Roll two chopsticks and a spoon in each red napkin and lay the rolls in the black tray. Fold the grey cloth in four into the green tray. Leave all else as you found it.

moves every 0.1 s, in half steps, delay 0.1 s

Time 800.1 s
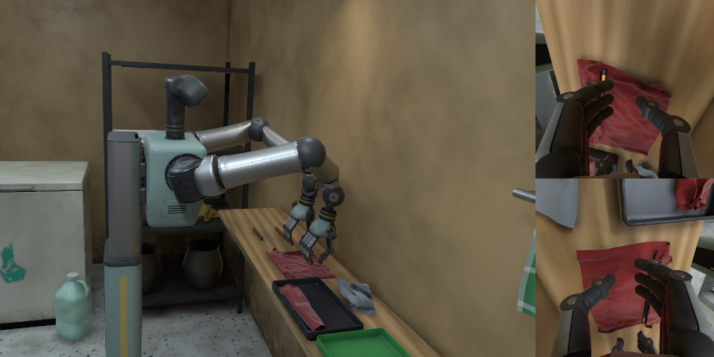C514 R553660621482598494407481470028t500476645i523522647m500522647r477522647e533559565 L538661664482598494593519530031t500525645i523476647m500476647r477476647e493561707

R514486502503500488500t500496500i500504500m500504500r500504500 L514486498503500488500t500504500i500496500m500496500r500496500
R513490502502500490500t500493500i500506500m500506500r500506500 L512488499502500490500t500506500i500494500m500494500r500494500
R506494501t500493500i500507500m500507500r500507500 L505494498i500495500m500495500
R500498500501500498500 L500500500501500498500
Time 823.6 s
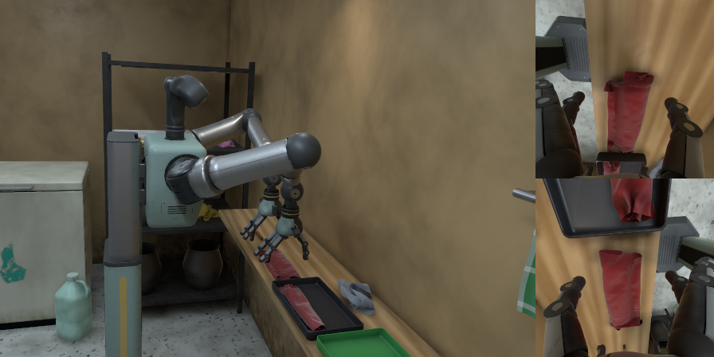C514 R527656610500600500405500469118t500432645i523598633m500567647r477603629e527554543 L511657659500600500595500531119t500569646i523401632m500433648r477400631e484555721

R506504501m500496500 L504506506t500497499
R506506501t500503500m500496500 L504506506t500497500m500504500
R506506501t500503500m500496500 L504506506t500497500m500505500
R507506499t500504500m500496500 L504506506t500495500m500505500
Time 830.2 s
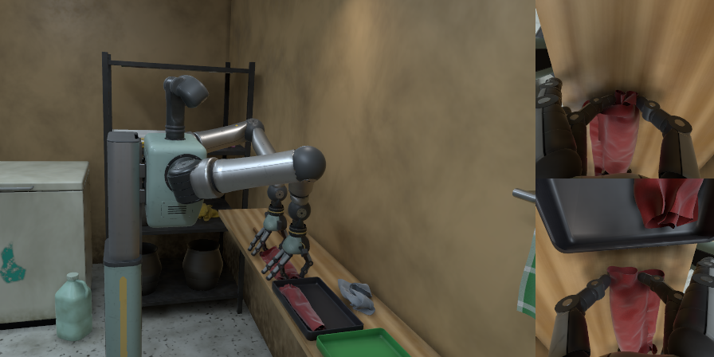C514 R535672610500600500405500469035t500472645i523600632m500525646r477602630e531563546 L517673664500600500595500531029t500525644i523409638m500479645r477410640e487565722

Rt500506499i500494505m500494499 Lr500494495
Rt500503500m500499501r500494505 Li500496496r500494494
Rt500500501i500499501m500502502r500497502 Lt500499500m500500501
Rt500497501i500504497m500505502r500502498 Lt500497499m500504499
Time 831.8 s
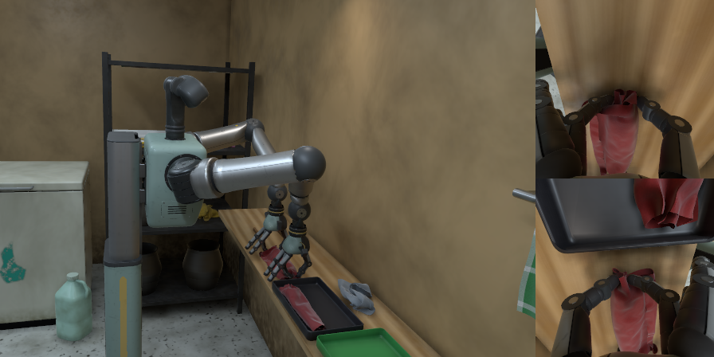C514 R535672610500600500405500469010t500483643i523594636m500511643r477592638e531563546 L517673664500600500595500531032t500526645i523398630m500477646r477401633e487565722

Rt500495502i500507494m500508503r500510492 Lt500495499i500501501m500507498r500499499
R497502501t500494502i500508493m500508503r500510492 Lt500491498i500504504m500512496r500502502
Ri500507494 Lt500493498i500508506m500510497r500505504
Lt500496499i500507506m500504499r500506504
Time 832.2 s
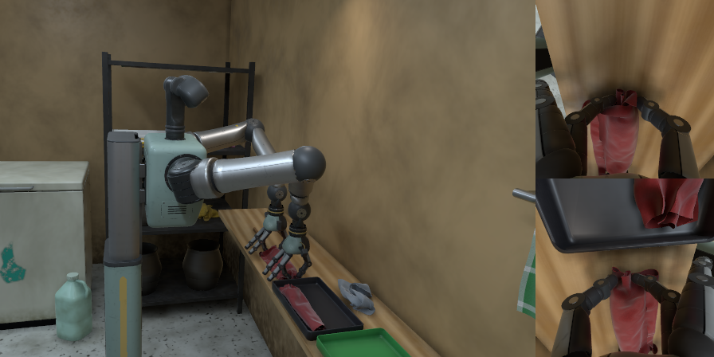C514 R535672610500600500405500469022t500479645i523597634m500519646r477601631e531563547 L516673664500600500595500531018t500521644i523400632m500485644r477402633e487565721

Rt500501500m500499500 Lm500500501r500504503
Ri500503497m500499500 Lt500500501i500499500m500498502r500499499
Rm500498500 Lt500502502i500493494m500495503r500490492
Rt500502499i500501499m500497499 Lt500500501m500500501r500492493
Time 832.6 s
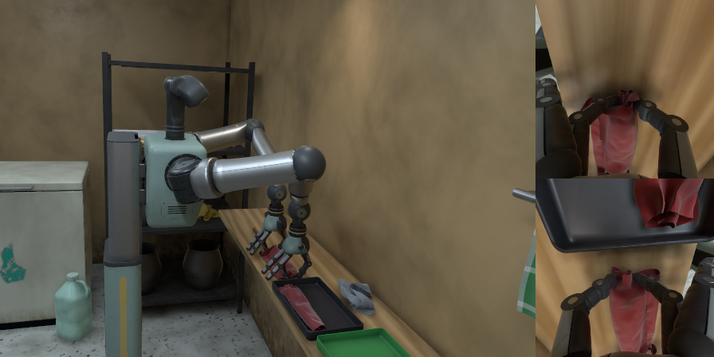C514 R535672610500600500405500469022t500479645i523601631m500519647r477602629e531563547 L516673664500600500595500531016t500519644i523405636m500485645r477406637e487565721

Rt500506498i500500499m500491497r500497503 Lt500495499i500496497m500507498r500498498
Rt500509497i500497503m500487495r500494505 Li500503502m500509497r500506505
R497500501t500509497i500494505m500488495 Lt500494498i500506505m500508497
Rt500507498i500494505m500492497r500494505 Li500506505m500507498r500506505
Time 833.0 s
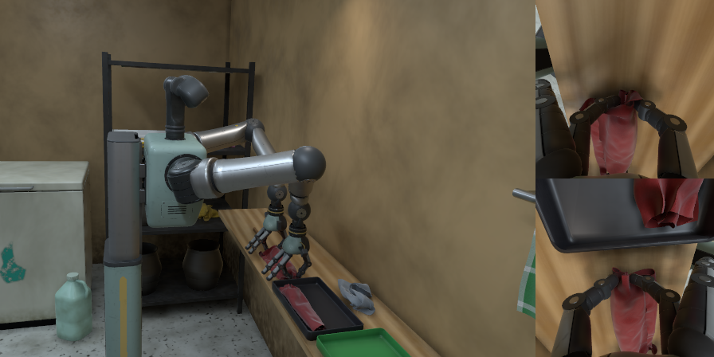C514 R535672610500600500405500469006t500485643i523597634m500509643r477598633e531563547 L516673664500600500595500531013t500518644i523403634m500487645r477403634e487565721

Rt500505499i500494504m500495499r500494505 Lt500496499i500506505m500504499r500505504
Rt500504499i500495503r500493505 Li500502502r500502501
Rt500505499i500496503m500495499
Ri500494504 L498502499i500498498m500504499r500498498
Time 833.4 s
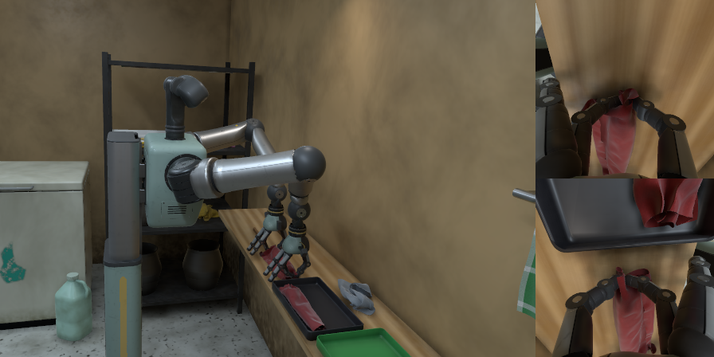C514 R534672610500600500405500469001t500488643i523590639m500506643r477591639e531563547 L516673664500600500595500531010t500516644i523408638m500489645r477409638e487565721

Ri500495503m500494498r500496503
Rt500506498i500499501r500495503 Lr500494496
Ri500499500m500493498r500497502 Lt500497499i500495497
R497502501r500500499
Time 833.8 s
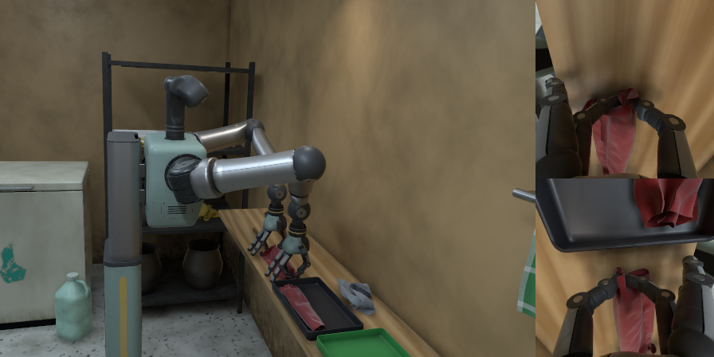C514 R534672610500600500405500469000t500488643i523587642m500506643r477586642e531563547 L516673664500600500595500531010t500516644i523410639m500489645r477409639e487565721

Ri500499500r500499500
Rt500507498i500497501m500493497r500498501
Ri500496502r500495503 Li500501500r500499499
Ri500495502 Li500502501
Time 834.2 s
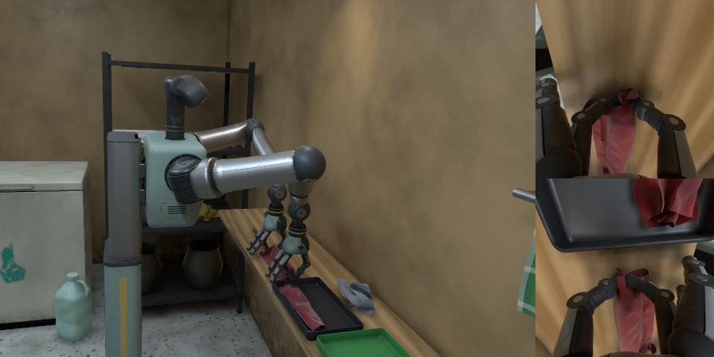C514 R534672610500600500405500469000t500488644i523584642m500505644r477585642e531563547 L516673664500600500595500531010t500516644i523405636m500489645r477406636e487565721

Rt500504499i500495502m500496499r500497501 Li500503502
Rt500502500i500498501m500500501r500500499 Li500503502
Ri500503499m500499500r500502498
Rt500503499i500505498r500503498
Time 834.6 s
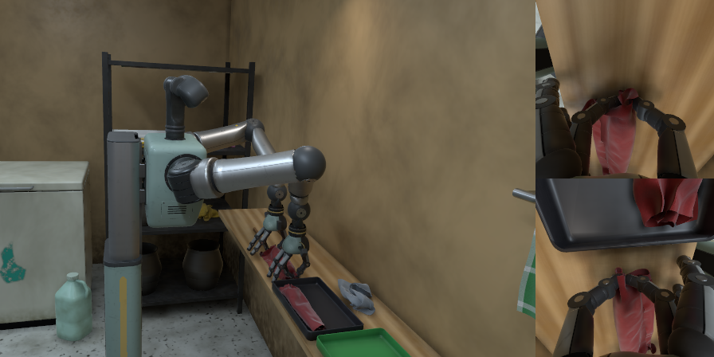C514 R534672610500600500405500469001t500488644i523579645m500506644r477580644e531563547 L516673664500600500595500531010t500516644i523408638m500489645r477408638e487565721

Ri500505497r500504498
Rm500498500
Ri500503498
Rr500502499
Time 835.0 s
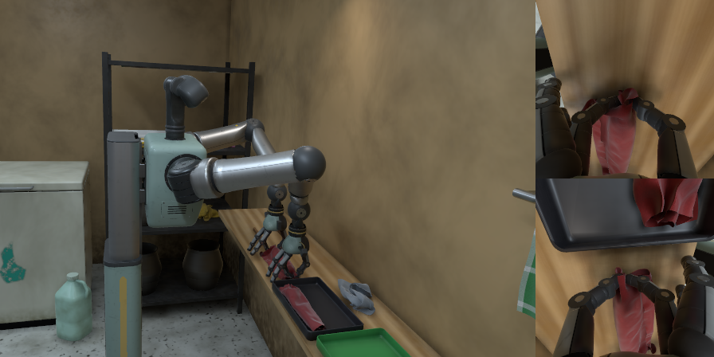C514 R534672610500600500405500469001t500488644i523584642m500507645r477584642e531563547 L516673664500600500595500531010t500516644i523410638m500489645r477408638e487565721

Rt500503499m500497499
hold
L498502499
R498496499 L498498499
R497490501 L498492499
R497486501 L498488499
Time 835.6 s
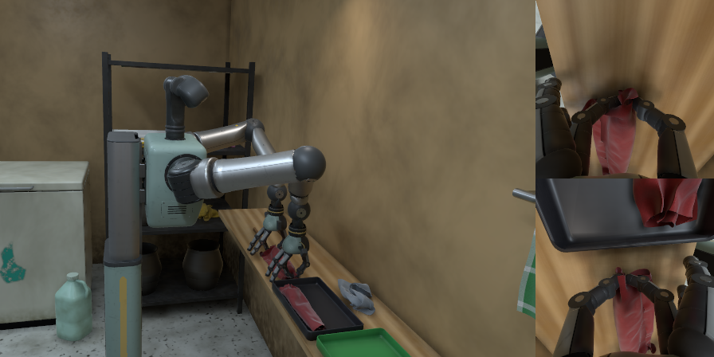C514 R534671610500600500405500469001t500488644i523586641m500507645r477586641e531563546 L516672664500600500595500531009t500516644i523410638m500489645r477408638e487564721

R497484501 L498484499t500497499
R497484501 L498482499t500497499i500501501m500503499
R497484501t500504499m500496499r500499500 L498482499t500496500i500503502m500504499r500498499
R500482500i500499501r500499501 L498484499t500496499i500505503m500505498r500499499
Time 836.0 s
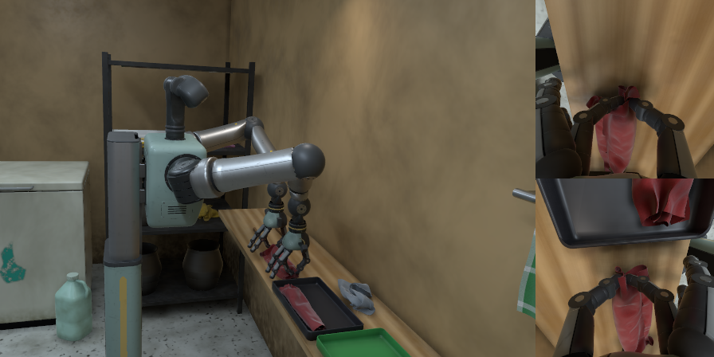C514 R534668611500600500405500469001t500488644i523586641m500507645r477586641e530561546 L516669663500600500595500531003t500513643i523410639m500493644r477408638e487562722

R500484500r500499501 L497486501t500495499m500506498r500501500
R497486501t500505499i500498501m500495498r500498501 L497486501t500494498i500505503m500508497r500502502
R497490501t500505498i500497501m500494497r500497501 L498490499i500505503m500509497r500506504
Ri500497501r500497501 L498496499t500494498i500505502r500507504e499490497
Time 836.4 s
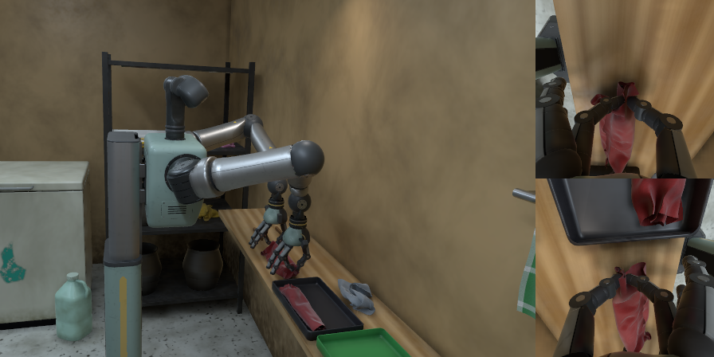C514 R534664611500600500405500469000t500489645i523584642m500507646r477584642e529559545 L516665663500600500595500531000t500512643i523415642m500494644r477409638e486560722

Rt500506498i500498501m500493497r500498501 Lr500505503
R498500499i500498501r500498501 Lt500493498i500503501m500509496r500504502
Ri500498501r500498501 Li500503501r500504502
Ri500497502m500492497r500497501 Lm500510496
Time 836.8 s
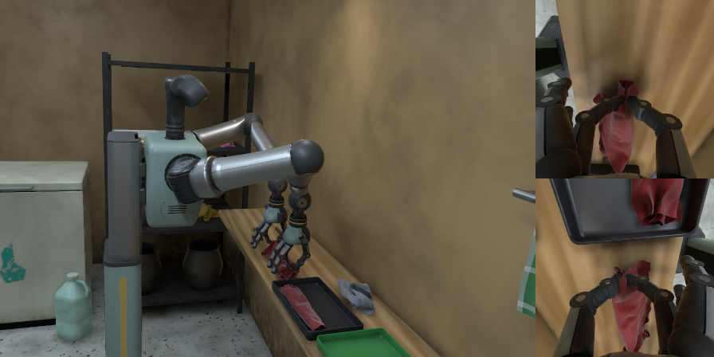C514 R534663611500600500405500469000t500489645i523581643m500507645r477581643e529558545 L516665663500600500595500531000t500512644i523420644m500494644r477416642e486559722

Rt500506497r500497501 Lt500493497r500504502
Ri500498501m500491496r500498501 Lt500492497r500503501
Rt500507497 Lr500503501
Ri500499500 Lr500503501
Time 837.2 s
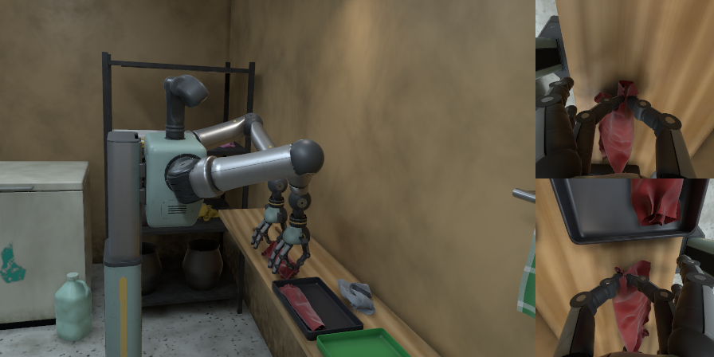C514 R534663611500600500405500469000t500489645i523579645m500507646r477578644e529558545 L516665663500600500595500531000t500512644i523422645m500494645r477420644e486559722

Rm500490496 Lm500511495
hold
R500496500 L500496500
R502490501t500508497 L502488501
R502484501m500489496 L502482501
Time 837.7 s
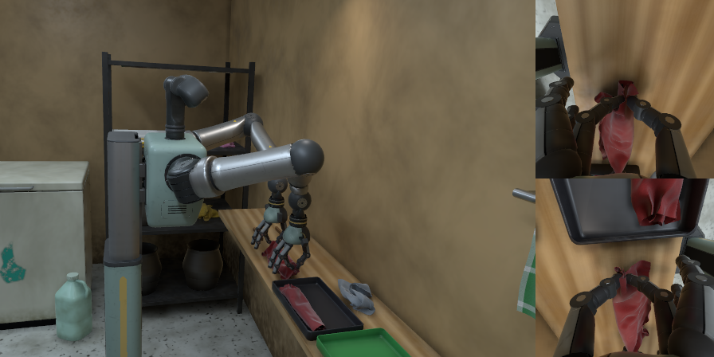C514 R534663611500600500405500469000t500489645i523578645m500507646r477578645e529558545 L516664663500600500595500531000t500511644i523422645m500494645r477422645e486559722

R502480501m500489495 L502480501
R502478501m500488495 L504478502
R504476502t500509496 L505476503
R505474503 L504476502
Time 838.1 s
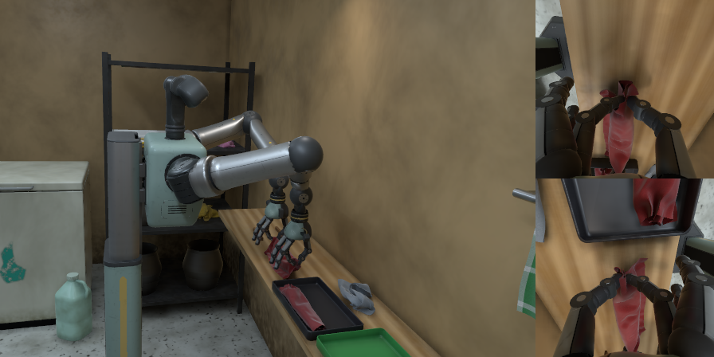C514 R536658611500600500405500469000t500489645i523578645m500507646r477578645e528555544 L518659664500600500595500531000t500511644i523422645m500494645r477422645e484556722

R505476503m500488494 L504476502
R504476502t500510496m500487494 L505474503
R504478502e493484501 L504476502
R504480502e493482501 L502480501
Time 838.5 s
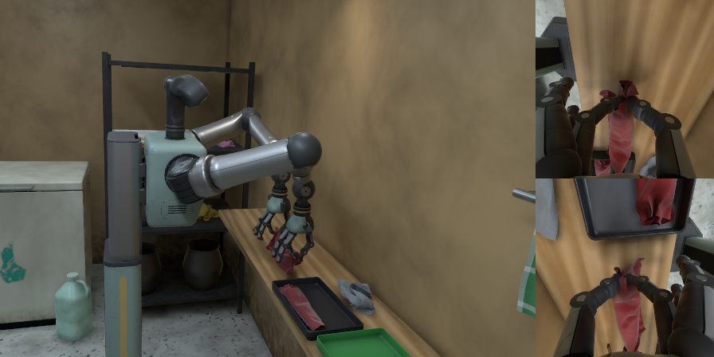C514 R537652611500600500405500469000t500489645i523578645m500507646r477578645e526552543 L519653664500600500595500531000t500511644i523422645m500494645r477422645e483553722

R502484501 L502484501
R500490500
L499498502
R497500501 L497500501
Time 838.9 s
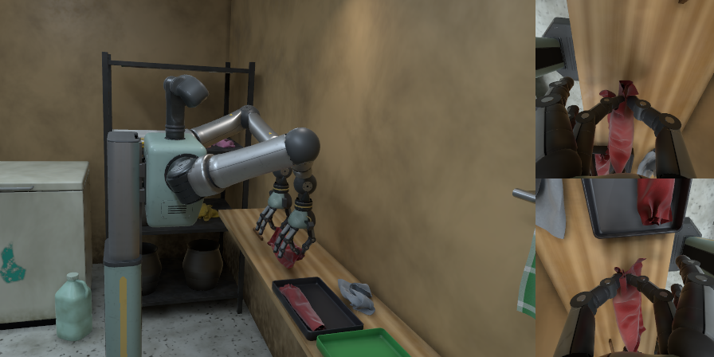C514 R538649611500600500405500469000t500489645i523578645m500507646r477578645e526551543 L520650664500600500595500531000t500511644i523422645m500494645r477422645e482551722

hold
hold
hold
hold
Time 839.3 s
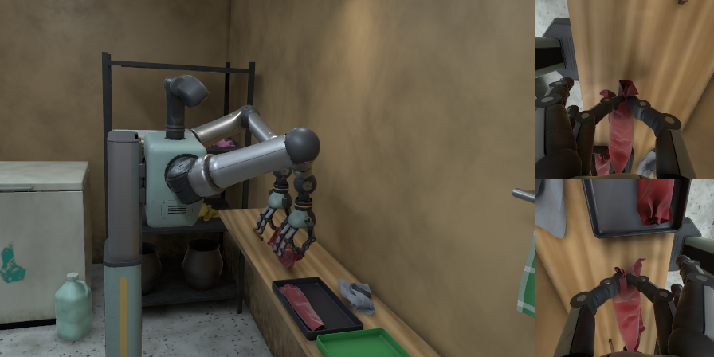C514 R538649612500600500405500469000t500489645i523578645m500507646r477578645e526550544 L520650664500600500595500531000t500511644i523422645m500494645r477422645e482551722

hold
hold
hold
hold
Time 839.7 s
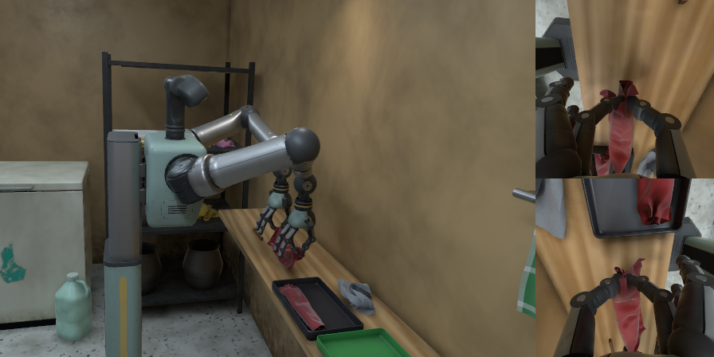C514 R538649612500600500405500469000t500489645i523578645m500507646r477578645e526550544 L520650664500600500595500531000t500511644i523422645m500494645r477422645e482551722

R504500500 L504500500
R512500499 L512500499
R516500499 L516500499
R519500498 L519498498
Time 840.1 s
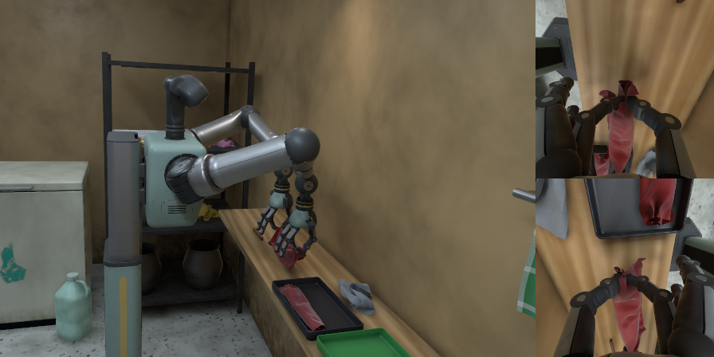C514 R539649611500600500405500469000t500489645i523578645m500507646r477578645e526551544 L521650664500600500595500531000t500511644i523422645m500494645r477422645e482551721

R521498497 L521498499
R521498497 L521498499
R521498497 L523498498
R521498497 L523498498
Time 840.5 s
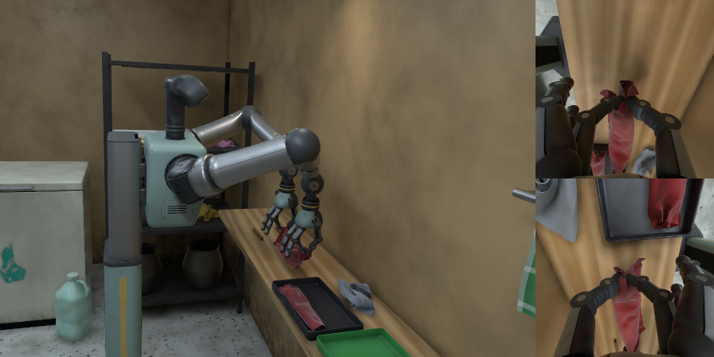C514 R544649611500600500405500469000t500489645i523578645m500507646r477578645e526551544 L526650664500600500595500531000t500511644i523422645m500494645r477422645e484552719

R522498500 L521498499e505494485
R520498500 L519498498
R516498499 L516498499
R512498499 L512500499
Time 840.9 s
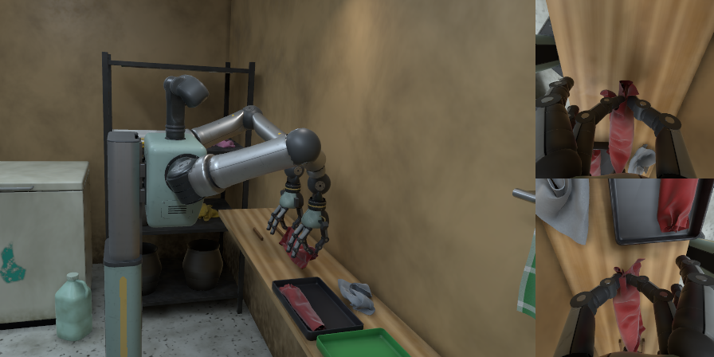C514 R549648611500600500405500469000t500489645i523578645m500507646r477578645e526551545 L531649663500600500595500531000t500511644i523422645m500494645r477422645e485551716

R506500501 L507500499
hold
hold
hold
